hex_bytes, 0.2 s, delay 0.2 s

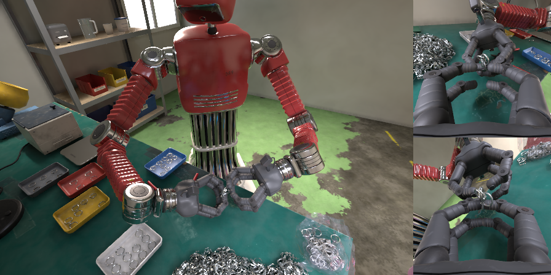R 20 481 383, 89 32 32, 16 45 -88, 0, tips 18 -6 130, 18 8 130, -18 6 131, -18 -5 131. L 35 467 369, -92 30 -25, -29 -9 95, 15, tips 18 16 131, 18 -16 131, -18 -16 131, -18 16 131. Camera 1207, -4 58 81, 100 6 0

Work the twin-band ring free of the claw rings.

800800800800800800FFF8008008008008008008008008008008008007F57FF804800800800DFB800800800800800800800800800800800800
